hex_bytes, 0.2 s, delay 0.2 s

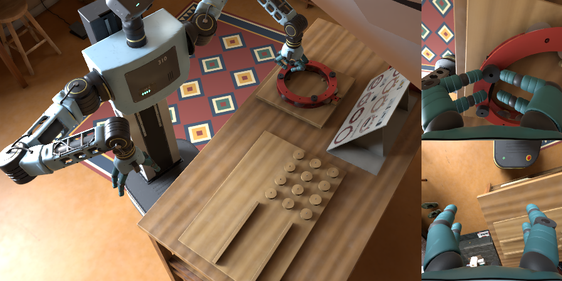R -304 1034 620, 0 100 0, 78 0 62, 112, tips 19 -66 131, 19 66 131, -19 66 131, -19 -66 131. L 245 1194 1209, -1 100 1, 90 1 -44, 21, tips 19 18 109, 19 -20 109, -19 -15 108, -19 16 108. Base. Camera 1248, -6 81 58, 100 7 0

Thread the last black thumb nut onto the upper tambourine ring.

800800800800800800000800800800800800800800800800800800800800800800800800800B368008188058007DE8138007E680680080D806800800800
